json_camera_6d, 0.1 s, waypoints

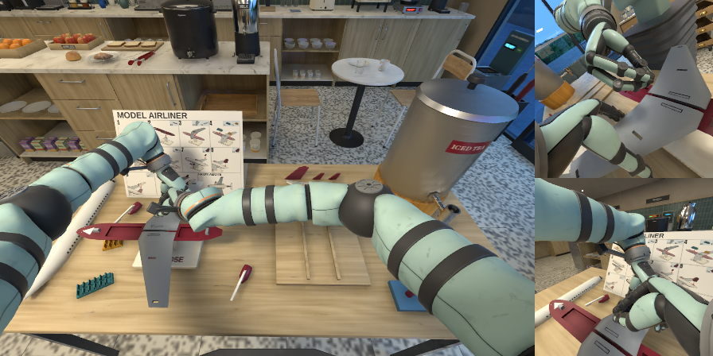R -270 85 562, -73 56 39, -16 -70 70, 0, tips 12 35 104, 18 42 106, 4 41 105. L -261 79 653, -13 83 54, -94 -28 20, 81, tips 13 6 105, 17 -86 105, 4 -89 105. Base. Head 0 42. Camera 631, 0 -70 -71
{"right": {"position": [-0.270, 0.085, 0.562], "rotation": [-0.661, -0.448, -0.601, -0.160, -0.699, 0.697], "gripper": 0.000, "thumb": [0.012, 0.035, 0.104], "index": [0.018, 0.042, 0.106], "middle": [0.004, 0.041, 0.105]}, "left": {"position": [-0.261, 0.079, 0.653], "rotation": [-0.313, 0.484, -0.817, -0.940, -0.278, 0.196], "gripper": 0.081, "thumb": [0.013, 0.006, 0.105], "index": [0.017, -0.086, 0.105], "middle": [0.004, -0.089, 0.105]}, "base": [0.000, 0.000, 0.000], "head": [0.000, 0.733]}

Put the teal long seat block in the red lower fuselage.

{"right": {"position": [-0.271, 0.084, 0.562], "rotation": [-0.662, -0.448, -0.601, -0.158, -0.701, 0.696], "gripper": 0.000, "thumb": [0.013, 0.038, 0.103], "index": [0.017, 0.040, 0.104], "middle": [0.004, 0.040, 0.104]}, "left": {"position": [-0.260, 0.070, 0.647], "rotation": [-0.312, 0.479, -0.821, -0.941, -0.277, 0.196], "gripper": 0.081, "thumb": [0.013, 0.007, 0.105], "index": [0.017, -0.087, 0.104], "middle": [0.004, -0.087, 0.105]}, "base": [0.000, 0.000, 0.000], "head": [0.008, 0.721]}
